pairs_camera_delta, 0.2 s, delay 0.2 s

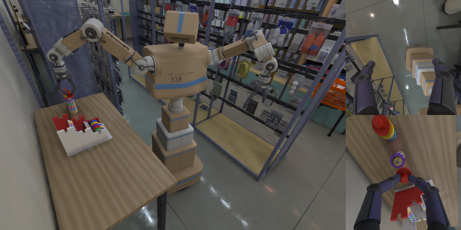R -654 -140 1093, -5 80 60, 97 -10 21, 11, tips 0 -13 145, 0 15 146. L 481 -69 1024, -5 80 60, -90 22 -36, 126, tips 0 75 146, 0 -74 147. Base. Camera 772, 5 -80 -60

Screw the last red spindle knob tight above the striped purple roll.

R: position x=-19 y=-4 z=-2 rotation rx=-0.2 ry=-1.9 rz=-1.1 grip=-11 thumb thumb_x=+0 thumb_y=+19 thumb_z=-10 index index_x=+0 index_y=-30 index_z=-16 | L: position x=+0 y=+0 z=+0 | base forward=+0 left=+0 turn_left=+0.0
